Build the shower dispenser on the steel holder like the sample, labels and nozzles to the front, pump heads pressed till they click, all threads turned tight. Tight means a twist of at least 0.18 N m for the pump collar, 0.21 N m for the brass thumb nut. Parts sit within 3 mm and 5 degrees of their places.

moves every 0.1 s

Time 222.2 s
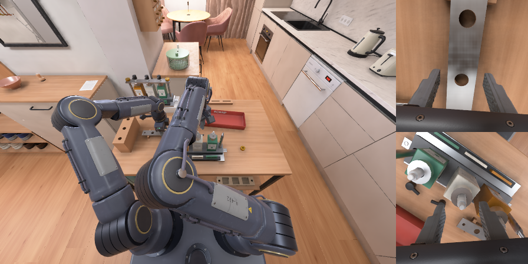C553 R496626346500600499421499439045e482565269 L444670374499600500500500600058e412570315 E500553

R501496499 L501502499
hold
L501499499500500500472
hold
hold
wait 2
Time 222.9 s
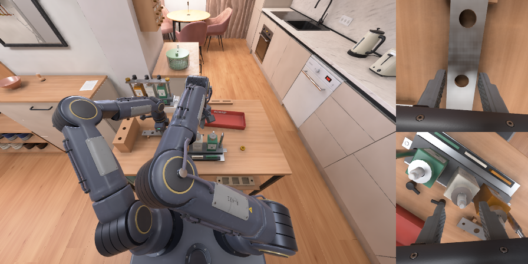C553 R496626346500600499421499439045e482564269 L444670374500600500500500600038e412571315 E500553

hold
hold
hold
R510494497501491500500 L504491498
R519489496501481501500 L507481496
R529486494500472501500 L514471492
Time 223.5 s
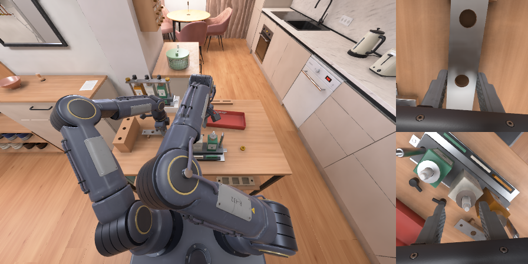C553 R500624345499600500430499429045e485561268 L446666374500600500500500600038e412569314 E500553

R536486493500466500500e522477499 L520465488
R541489492501461500500 L525459485
R544492492501456500500 L529454483
R545495492500455499500 L532454482
R545497492500455499500 L533455482e509485488
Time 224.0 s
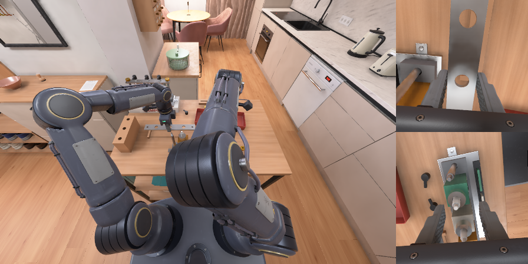C553 R521619342499600500497500400045e502546267 L459644366500600501500499600038e417557306 E500553

R545498492500455500500 L534456481
R544498492501456500500e543480499 L534459481
R546498491501455500500 L539462478
R546499491500455499500 L542469476
R545499492500454499500 L544482474
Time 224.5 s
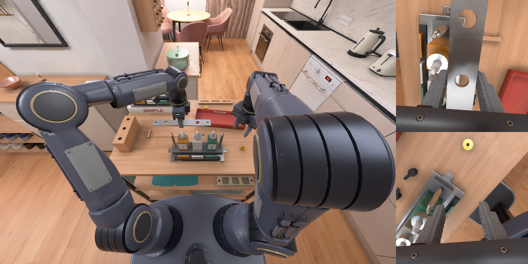C553 R545618337499600500573501432045e528535265 L479624355499600500500500600038e424550301 E500553

R544498492500455500500 L543494475
R544498492501456500500 L536503479
R544499492501455499500e548499493 L528508484
R543499491500455499500e543502493 L514513491
R544499492500455499500e540504494 L504516497500500499500
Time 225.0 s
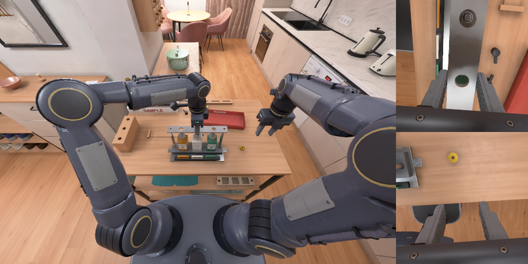C553 R569618334499600500599501510045e555533261 L495626346499600500500500600038e432549303 E500553

R543499492500456499500e532504494 L499511499
R542499492500456499500e522504497
R544499491500455500500e514503500
R544500491500455500500e507502505
R542500492501456500500e502501509
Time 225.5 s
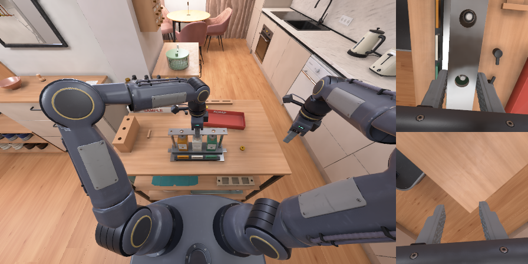C553 R594618329499600500558501581045e567535260 L495629346500600500500500600038e432550304 E500553

R541500493501456499500
R539500493501459499500
R534501493500464499500
R526501494500472499500
R518500496500480500500
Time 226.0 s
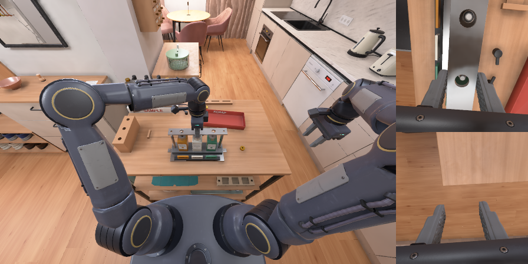C553 R613619326499600500493500600045e568536266 L495629346500600500500500600038e432550304 E500553

R510499497500489500500
hold
hold
hold
hold
hold
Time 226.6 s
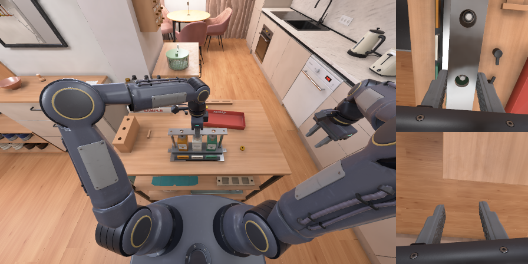C553 R616619326499600500483500599045e569536268 L495629346500600500500500600038e432550304 E500553

R497499499
L498499499
R498498499
hold
hold
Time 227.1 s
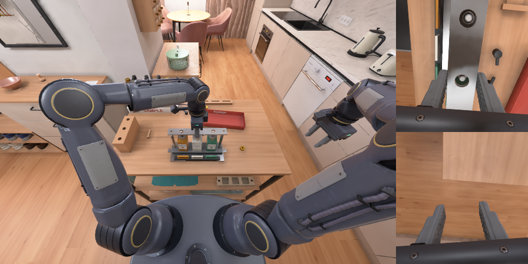C553 R616619326499600500483500599045e569536268 L495629346500600500500500600038e432550304 E500553

L499505499
L499511499
L498508499
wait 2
L500499499
L500500499
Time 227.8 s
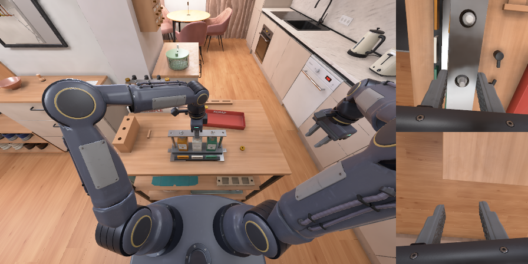C553 R616619326499600500483500599045e569536268 L495632346500600500500500600038e432551305 E500553

L499507499
L499513499
L500509499
L500502499500501500500
hold
hold
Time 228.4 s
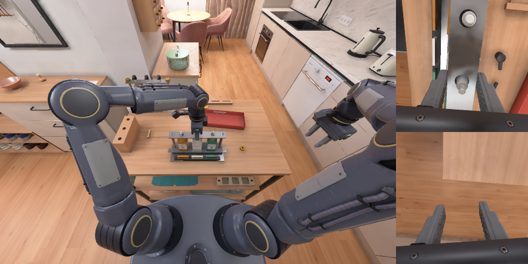C553 R616619326499600500483500599045e569536268 L495636346500600500500500600038e432552306 E500553

L499499499500500500500
hold
hold
hold
L499499499500500500510
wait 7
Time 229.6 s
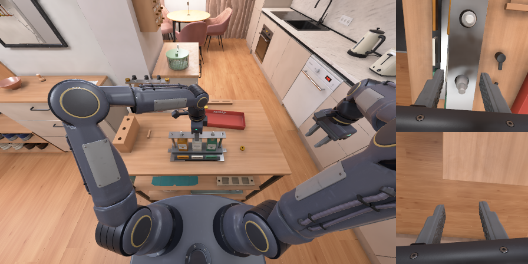C553 R616619326499600500483500599045e569536268 L495636346500600500500500600048e432552306 E500553

L500488499
L503476499500499500500
L518473499500492500500
L535477499500483500500
L551485500500476500500
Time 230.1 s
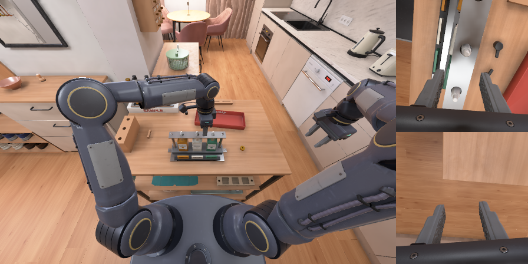C553 R616619326500600500483500599045e569536268 L506625346500600500483500598048e438550306 E500553

L559493501500472500500
L560504501500472500500
L561513500501472499500
L556523500501474499500
L552532501500475499500
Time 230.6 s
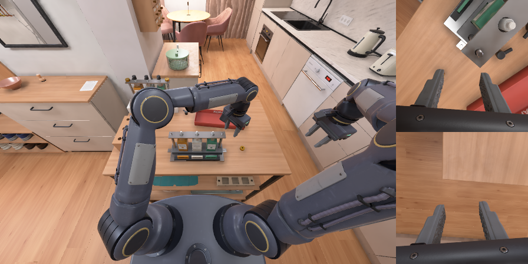C553 R616619326499600500483500599045e568536268 L539632347500600500436500577048e467558311 E500553

L546541501500477500500
L541546501501480500500e541535507
L535547500501483499500
L527543500500486499500
L519534500500490499500
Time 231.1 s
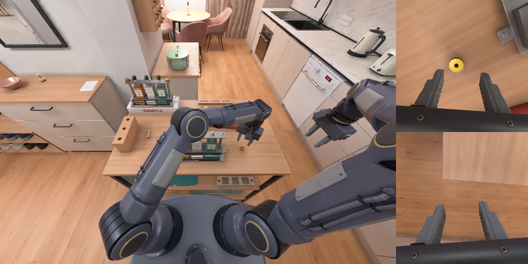C553 R615619326499600500483500599045e568536267 L558656347499600499415500552048e489576313 E500553

L513524500501494499500
L506512500501497499500
hold
hold
hold
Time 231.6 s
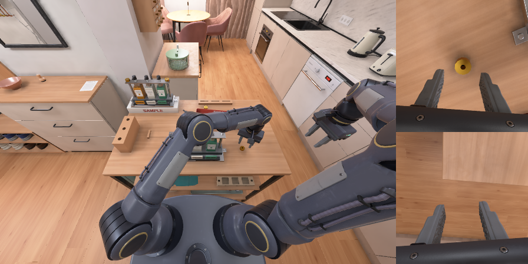C553 R615619326499600500483500599045e568536267 L561660347500600500412500548048e493581313 E500553

L499508499
L499517500
L498521500
L498521500
L499518499
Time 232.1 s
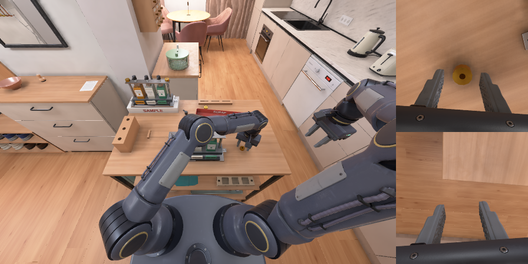C553 R615619326499600500483500599045e568536267 L561670348500600500412500548048e494585314 E500553

L499512499
L499506499
hold
L499499499
L499499499500500500465
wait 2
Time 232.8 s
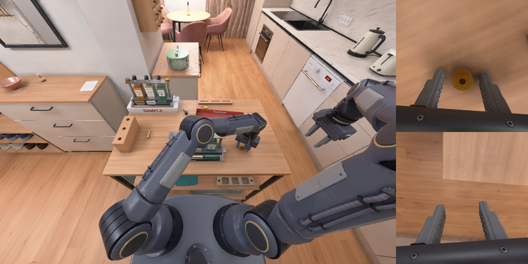C553 R615619326499600500483500599045e568536267 L561673348500600500412500548044e495587315 E500553

hold
hold
hold
hold
hold
L495491501500497500500
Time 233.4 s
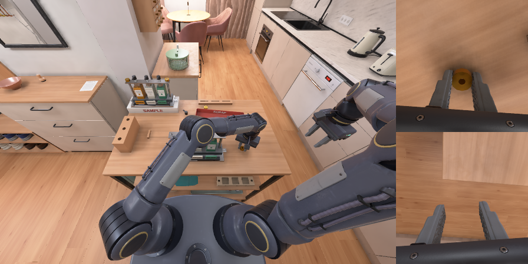C553 R615619326499600500483500599045e568536267 L561672348500600500412500548025e495587315 E500553

L490481504500494500500
L483472508500489500500
L477466512500484500500
L469461516500478500500
L462459517500473500500
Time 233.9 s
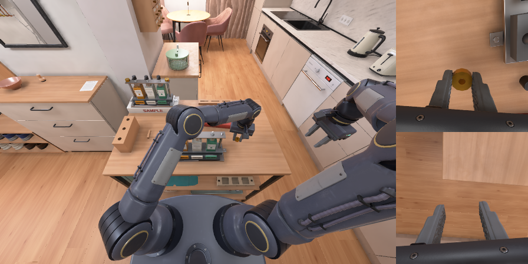C553 R615619326499600500483500599045e568536267 L549655354500600500402500520025e486576315 E500553

L457463517500469500500
L453467516500466500500
L450473513500465500500e466476496
L446474511500462500500
L446477506499461500500
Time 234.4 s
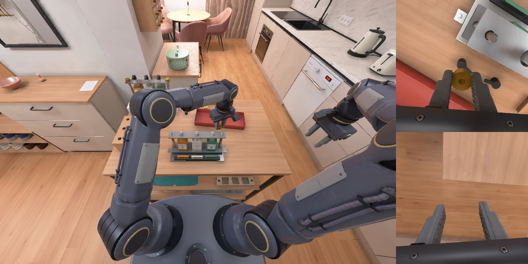C553 R616619326499600500483500599045e569536267 L522639362501600500411501454025e467560312 E500553

L446477503500460500500
L445477498500460501500
L444477494499460501500
L446478489499460500500
L447479485500461500500
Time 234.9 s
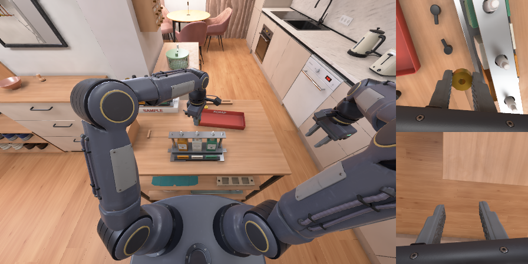C553 R616619326499600500483500599045e569536267 L493627360501600500469500405025e450546300 E500553

L446482480500461501500
L449486476500462501500
L453493475500465500500
L459499476500470500500
L468502481499477500500
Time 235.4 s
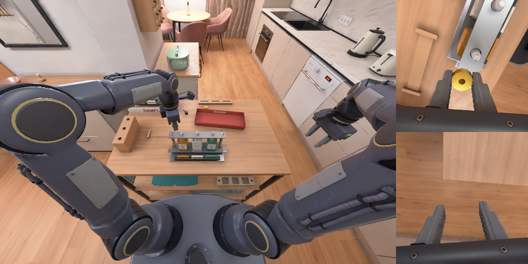C553 R616619326499600500483500599045e569536268 L468623348501600500532500405025e436538283 E500553

L478503486499484500500
L489502492500491501500
hold
L500499499500500500500
hold
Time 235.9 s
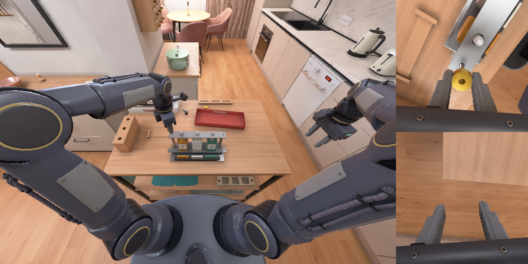C553 R616619326499600500483500599045e569536268 L464624346500600500542500409025e434537279 E500553

L499501499
L499507499
L500513499
L500514499
L499512499
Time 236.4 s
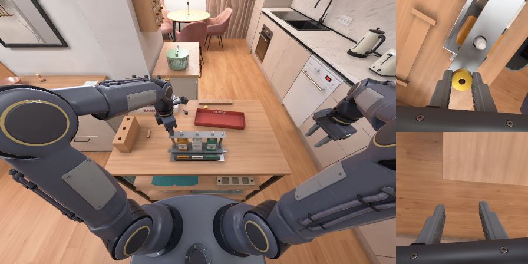C553 R616619326499600500483500599045e569536268 L464629346500600500542500409025e434537281 E500553

L499507499
hold
hold
hold
R491502507502496500503
R481505517503493500500
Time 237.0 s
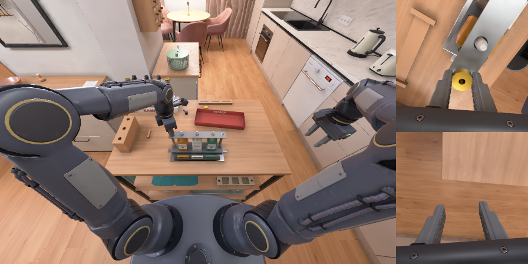C553 R614619327499600501481499598045e569536268 L464631346500600500542500409025e435537282 E500553

R472507526505490499500
R466509532506487499500
R461510536506485499500
R458511539507484499500
R457512540508484498500
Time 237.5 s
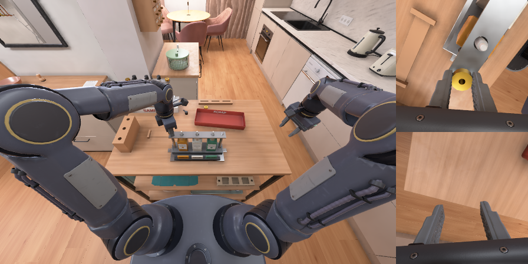C553 R596625346500599511458490590048e565537273 L464631346500600500542500409025e435537281 E500553

R457513540508483498500e484503522
R457513540508483498500
R457512541508484497500
R457513541508484496500
R458514540508484496500
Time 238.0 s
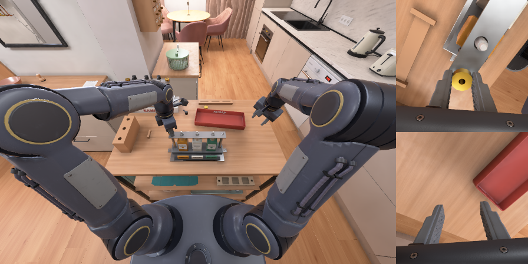C553 R573632369500597525431482570048e556539286 L464631346500600500542500409025e435537281 E500553

R459514540508485496500
R458514540507485495500e479513528
R458514540508484495500e478516529
R457515541508484495500e480518528
R458515541508485494500e485520528
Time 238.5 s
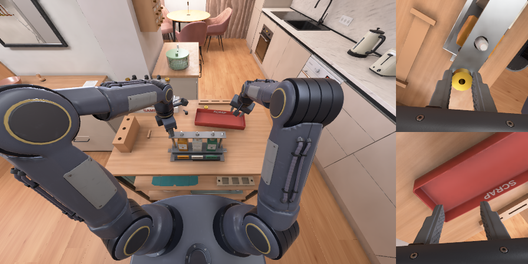C553 R550641391499593537412481544048e546547301 L464631346500600500542500409025e435537281 E500553

R458514541508485493500
R460514539508486493500e486524527
R459515540508486493500
R460516540508486493500
R460517539508486493500
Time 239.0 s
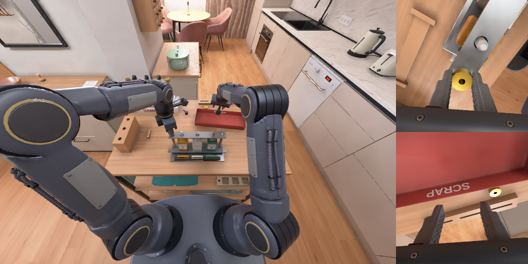C553 R527650414499587549402490516048e536561316 L464631346500600500542500409025e435537281 E500553

R465518535507488493500
R471518529506490493500e486535521
R478516522505492495500e490530516
R485511515504495497500e492522511
R493505508502497498500e495513506
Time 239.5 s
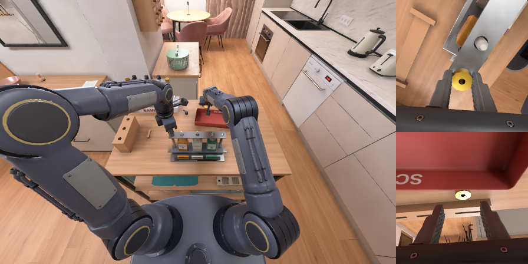C553 R512659428499582557400500498048e529577325 L464631345501600500542500409025e435537281 E500553

Re498506503
hold
hold
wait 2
R501499499
R502499499
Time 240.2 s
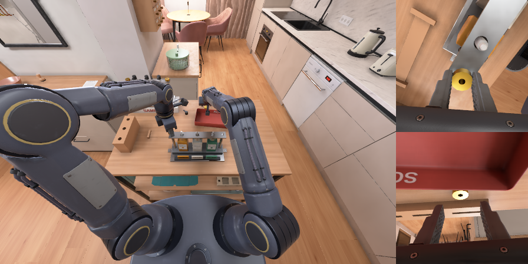C553 R512660429499582557400500497048e528578326 L464631345501600500542500409025e435537281 E500553

hold
hold
hold
R501507504
R501515509
R501519512
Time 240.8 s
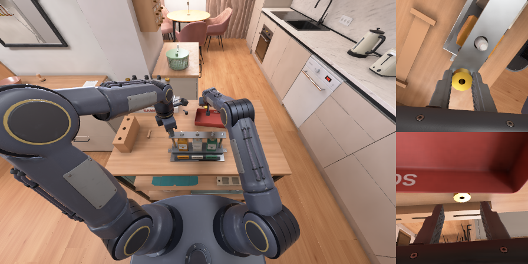C553 R512663431499582557400500497048e529582328 L464631345501600500542500409025e435537281 E500553

R499519512501501501500
R500516509
R499512506500500500500
R500505503
hold
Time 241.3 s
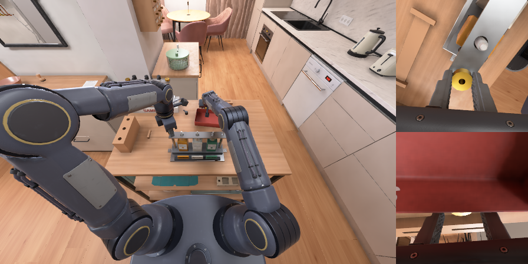C553 R512671436499582557400500498048e528593331 L464631345501600500542500409025e435537281 E500553

hold
R500499499501500500465
hold
R500499499500500500500
hold
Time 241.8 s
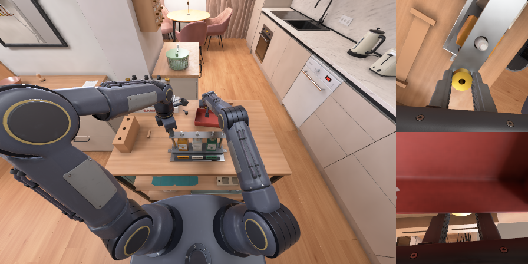C553 R512671436499582558400500498027e528593332 L464631345501600500542500409025e435537281 E500553

hold
hold
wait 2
R501490496
R502480491500499500500
R503470483500497500500
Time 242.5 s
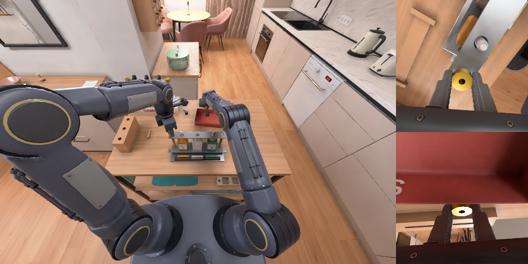C553 R512667435498582558400500497025e529588330 L464631345501600500542500409025e435537281 E500553

R505466475500497500500
R506464464500496500500e522451479
R507465455499494500500e529449473
R508469451499493500500e530454470
R508473449500493500500e528459467
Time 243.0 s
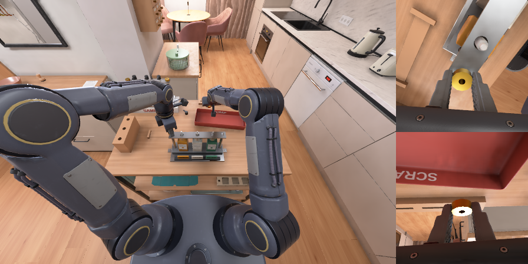C553 R516649415493582557401500488025e540562317 L464631345501600500542500409025e435537281 E500553

R508475447500493500500e530463465
R508475446499493500500
R508476446499493500500
R508476445499493500500
R509476446499493500500
